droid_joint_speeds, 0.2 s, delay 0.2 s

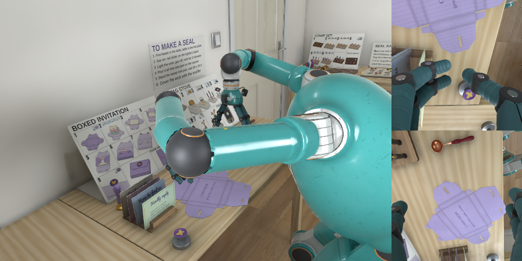R joints 123 57 -65 124 109 -95 -59, 370 -63 189, 0 2 -100, -91 41 1, 126, tips 0 -75 146, 12 74 147, -12 74 147. L joints 107 82 -67 117 107 -96 50, 429 242 136, -14 1 -99, -97 19 13, 14, tips 0 16 145, 12 -15 146, -12 -15 147. Torso joints 366. Base. Camera 65 953 607, 38 -85 -37, -92 -38 -7

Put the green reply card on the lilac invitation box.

[0.00, 0.00, 0.00, 0.00, 0.00, 0.00, 0.00, 0.00, 0.000, 0.000, 0.000, 0.000, 0.000, 0.000, 0.000, 0.000, 0.000, -0.06, 0.17, 0.03, 0.10, -0.08, 0.10, -0.14, 0.89, 0.000, 0.000, 0.000, 0.000, 0.000, 0.000, 0.000, 0.000, 0.000, 0.000, 0.000, 0.000, 0.00]
